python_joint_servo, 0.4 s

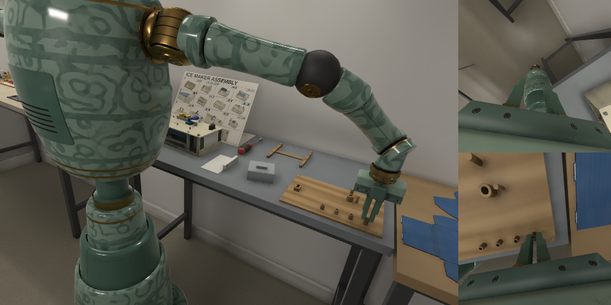R joints 67 81 -112 48 141 -62 -27, 259 -728 897, 0 0 -100, 0 -100 0, 9. L joints 97 98 -111 138 104 -93 107, 254 388 1023, 0 0 -100, 61 -79 0, 38. Torso joints 428. Base. Camera -461 -666 1332, 80 43 -42, 50 -86 7
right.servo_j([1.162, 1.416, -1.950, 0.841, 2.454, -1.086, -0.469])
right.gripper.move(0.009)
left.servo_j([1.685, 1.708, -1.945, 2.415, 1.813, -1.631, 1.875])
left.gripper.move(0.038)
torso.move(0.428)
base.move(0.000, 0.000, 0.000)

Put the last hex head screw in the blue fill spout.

right.servo_j([1.305, 1.563, -1.875, 1.092, 2.219, -1.201, -0.330])
right.gripper.move(0.000)
left.servo_j([1.686, 1.709, -1.944, 2.414, 1.814, -1.631, 1.874])
